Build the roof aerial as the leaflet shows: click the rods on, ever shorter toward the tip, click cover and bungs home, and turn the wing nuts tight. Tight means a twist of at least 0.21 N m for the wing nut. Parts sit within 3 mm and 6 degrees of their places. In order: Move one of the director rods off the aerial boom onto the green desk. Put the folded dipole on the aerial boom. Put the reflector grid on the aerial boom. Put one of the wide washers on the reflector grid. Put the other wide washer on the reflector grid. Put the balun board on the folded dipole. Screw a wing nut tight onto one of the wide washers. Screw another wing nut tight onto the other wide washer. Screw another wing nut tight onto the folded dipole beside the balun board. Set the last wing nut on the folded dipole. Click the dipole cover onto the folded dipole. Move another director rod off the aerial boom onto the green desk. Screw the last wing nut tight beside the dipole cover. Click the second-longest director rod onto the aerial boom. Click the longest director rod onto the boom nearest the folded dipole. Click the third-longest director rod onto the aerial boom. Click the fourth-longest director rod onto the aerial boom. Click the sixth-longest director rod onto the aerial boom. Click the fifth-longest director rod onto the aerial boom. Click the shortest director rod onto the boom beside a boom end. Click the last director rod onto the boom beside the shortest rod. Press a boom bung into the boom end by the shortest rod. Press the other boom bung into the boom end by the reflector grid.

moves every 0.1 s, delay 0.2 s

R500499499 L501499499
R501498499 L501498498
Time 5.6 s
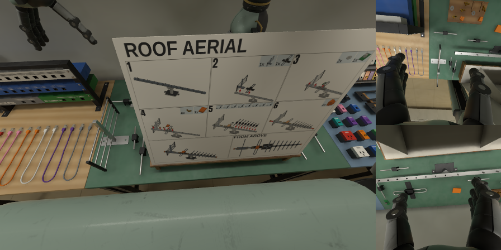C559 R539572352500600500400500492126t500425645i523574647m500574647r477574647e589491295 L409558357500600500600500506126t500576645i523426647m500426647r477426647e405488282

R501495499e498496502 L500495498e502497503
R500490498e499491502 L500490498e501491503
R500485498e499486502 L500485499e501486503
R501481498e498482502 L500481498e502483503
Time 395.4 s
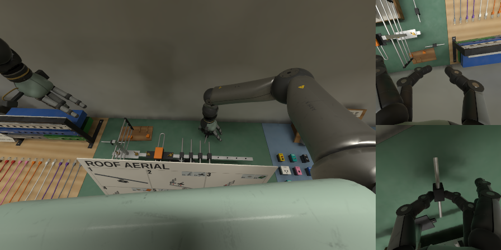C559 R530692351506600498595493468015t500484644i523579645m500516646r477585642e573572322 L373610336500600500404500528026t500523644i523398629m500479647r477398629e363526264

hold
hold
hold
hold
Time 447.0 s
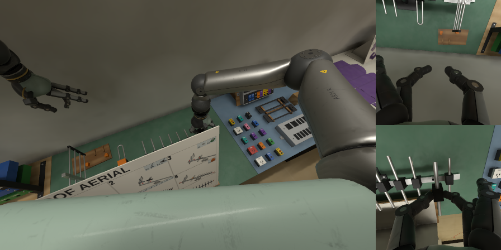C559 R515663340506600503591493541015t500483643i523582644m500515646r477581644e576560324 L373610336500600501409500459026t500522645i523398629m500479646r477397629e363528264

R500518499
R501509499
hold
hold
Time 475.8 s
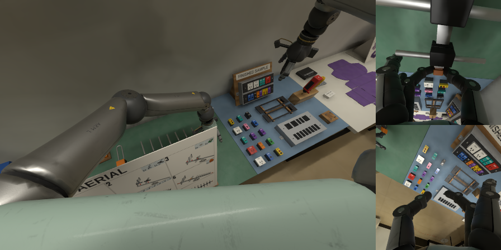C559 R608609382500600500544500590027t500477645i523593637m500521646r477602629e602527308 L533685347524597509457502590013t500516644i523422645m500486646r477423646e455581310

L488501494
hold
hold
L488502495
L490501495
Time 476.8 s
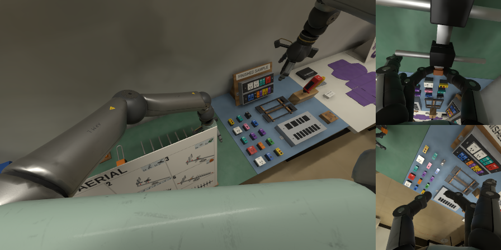C559 R608609382500600500544500590027t500477645i523593637m500521646r477602629e603527308 L533685347524597509457502590013t500516644i523422645m500486646r477423646e455581310

hold
hold
hold
L498499499
L502499500
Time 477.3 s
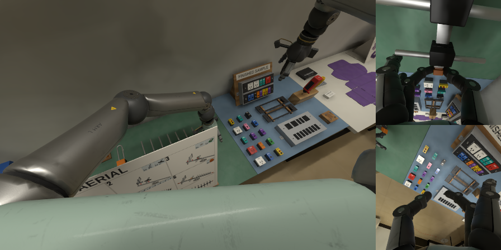C559 R608609382500600500544500590027t500477645i523593637m500521646r477602629e603527309 L534685348523597509457502590013t500516644i523422645m500486646r477423646e456581310

L504499501
L505498502t500469482i500501500m500544468
Lt500474487i500503501m500538476r500502501
Lt500480491i500505502m500531483r500504502
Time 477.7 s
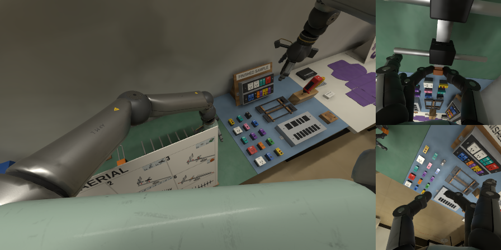C559 R608609383500600500544500590027t500477645i523593637m500521646r477602629e603527309 L535685349523597509457502590013t500516644i523422645m500486646r477423646e460581310

Lt500485494m500524488r500503501
Li500501500r500501500
Li500498499m500525488r500498499
hold
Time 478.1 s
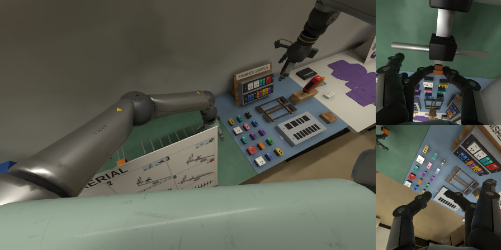C559 R608609382500600500544500590027t500477645i523593637m500521646r477602629e603527309 L536685349522597509457502590013t500516644i523426647m500485646r477426647e461581309

hold
Le506494501
Li500498499r500498499e507487502
Le508485502
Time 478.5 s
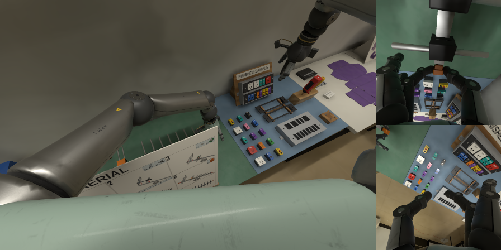C559 R608609383500600500544500590027t500477645i523593637m500521646r477602629e603527309 L536685349523597509457502590014t500517644i523424646m500485646r477424646e461581310

L500498499e511485501
Le511485500
Le510489500
hold
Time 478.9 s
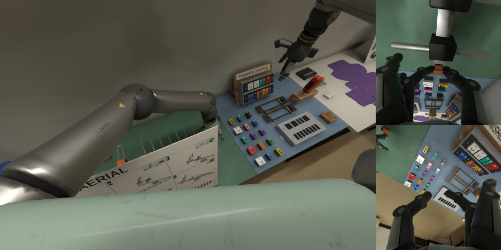C559 R608609382500600500544500590027t500477645i523593637m500521646r477602629e603527309 L536685349522597509457502590014t500517644i523423645m500485646r477423645e464574311

L498499499
hold
hold
hold
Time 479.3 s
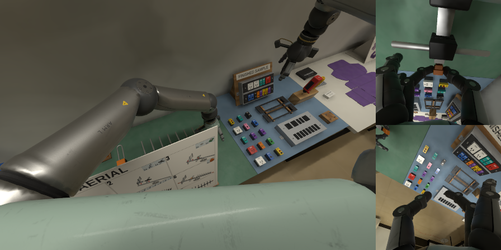C559 R608609383500600500544500590027t500477645i523593637m500521646r477602629e603527309 L536685349522597509457502590014t500517644i523422645m500485646r477422645e465571311

L504496500
L509493501
L513489496e510501495
L514485488501500500500e505501498
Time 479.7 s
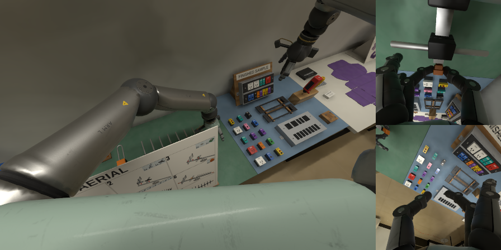C559 R608609383500600500544500590027t500477645i523593637m500521646r477602629e603527309 L537684349523597509457502590014t500517644i523422645m500485646r477422645e466571311

L513481478e498501501
L513479470e495501502
L512479469e499499502
L511481472t500480491m500530484
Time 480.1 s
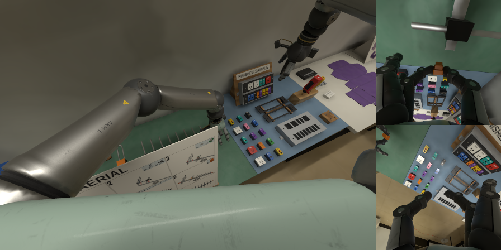C559 R608609382500600500544500590027t500477645i523593637m500521646r477602629e603527309 L543679345522597510457501590014t500517644i523422645m500485646r477422645e467571311

L508486479t500484493m500525488
L505491485500500501500
L501495493
L500498497
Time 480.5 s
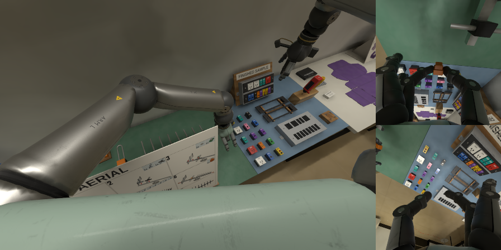C559 R608608383500600500544500590027t500477645i523593637m500521646r477602629e603527309 L548671334523597510457501590014t500517644i523422645m500485646r477422645e466569312

hold
hold
hold
L499499499e505491499
